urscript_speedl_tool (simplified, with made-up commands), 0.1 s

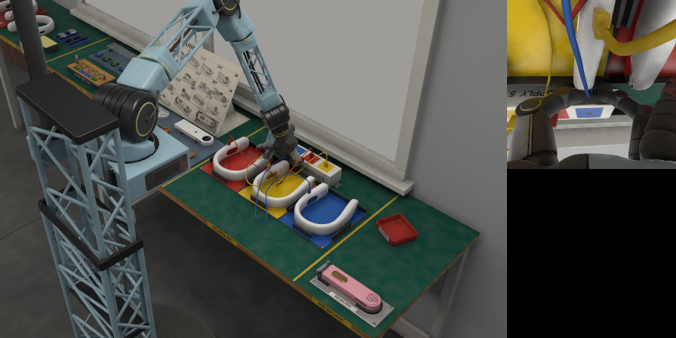R 138 1453 1892, 21 93 31, -71 -7 70, 19, tips 0 -22 158, 30 125 157, 0 20 160, -30 124 157. Base. Camera 1489, 0 62 78, 100 0 0

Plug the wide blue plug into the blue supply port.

speedl(in_tool([-0.007, -0.006, 0.004, 0.00, 0.00, 0.00]), a=5)
rq_move(223)
set_thumb([0.000, 0.000, 0.000])
set_index([0.000, 0.000, 0.000])
set_middle([0.000, 0.000, 0.000])
set_ring([0.000, 0.000, 0.000])
set_base([0.000, 0.000, 0.00])
